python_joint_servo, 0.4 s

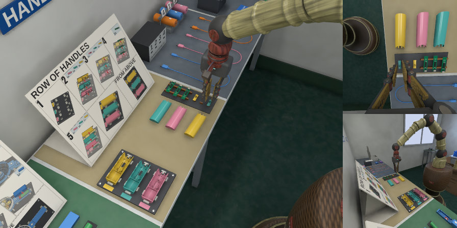R joints 34 20 25 87 0 49 70, 536 -335 61, 0 0 -100, 97 -24 0, 16. Torso joints 109. Camera 536 403 864, 11 -61 -79, -98 -21 2
arm.servo_j([0.587, 0.341, 0.431, 1.510, 0.003, 0.853, 1.226])
arm.gripper.move(0.016)
torso.move(0.109)

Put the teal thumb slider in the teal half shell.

arm.servo_j([0.589, 0.351, 0.433, 1.505, -0.004, 0.848, 1.230])
